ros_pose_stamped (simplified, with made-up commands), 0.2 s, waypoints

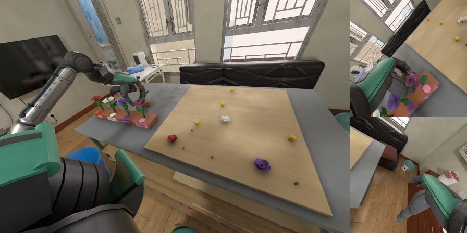R 482 -323 1134, 0 0 -100, 100 0 0, 96, tips 15 -12 123, 21 106 124, 4 106 125, -13 107 122, -28 104 102. L 335 510 982, 4 4 -100, -99 -10 -5, 33, tips 15 -21 124, 24 -69 125, 6 -69 125, -10 -41 61, -21 -40 56. Base. Head 45 30. Camera 166 64 1214, 48 61 -62, 69 -71 -16
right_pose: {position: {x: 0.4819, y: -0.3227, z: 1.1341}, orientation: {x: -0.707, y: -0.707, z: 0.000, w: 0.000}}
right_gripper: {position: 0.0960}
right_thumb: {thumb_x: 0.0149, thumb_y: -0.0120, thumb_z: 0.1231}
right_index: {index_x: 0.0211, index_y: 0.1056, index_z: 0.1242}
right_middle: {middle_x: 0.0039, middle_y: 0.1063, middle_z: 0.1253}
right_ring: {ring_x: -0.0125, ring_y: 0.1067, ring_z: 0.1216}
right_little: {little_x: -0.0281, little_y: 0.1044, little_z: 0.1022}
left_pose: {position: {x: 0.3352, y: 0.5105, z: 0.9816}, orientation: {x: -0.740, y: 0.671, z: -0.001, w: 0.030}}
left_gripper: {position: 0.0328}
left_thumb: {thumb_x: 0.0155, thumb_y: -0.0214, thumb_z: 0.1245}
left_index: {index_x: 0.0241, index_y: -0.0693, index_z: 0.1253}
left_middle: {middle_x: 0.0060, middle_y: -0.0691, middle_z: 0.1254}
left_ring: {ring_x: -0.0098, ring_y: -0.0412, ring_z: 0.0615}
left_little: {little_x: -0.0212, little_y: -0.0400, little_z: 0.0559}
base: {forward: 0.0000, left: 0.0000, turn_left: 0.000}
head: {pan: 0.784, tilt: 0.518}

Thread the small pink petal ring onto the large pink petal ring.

right_pose: {position: {x: 0.4821, y: -0.3228, z: 1.1340}, orientation: {x: -0.707, y: -0.707, z: 0.000, w: 0.000}}
left_pose: {position: {x: 0.3353, y: 0.5105, z: 0.9817}, orientation: {x: -0.741, y: 0.671, z: -0.001, w: 0.031}}
left_gripper: {position: 0.0334}
left_thumb: {thumb_x: 0.0155, thumb_y: -0.0204, thumb_z: 0.1245}
left_index: {index_x: 0.0241, index_y: -0.0703, index_z: 0.1253}
left_middle: {middle_x: 0.0060, middle_y: -0.0701, middle_z: 0.1254}
left_ring: {ring_x: -0.0098, ring_y: -0.0413, ring_z: 0.0612}
left_little: {little_x: -0.0209, little_y: -0.0400, little_z: 0.0560}
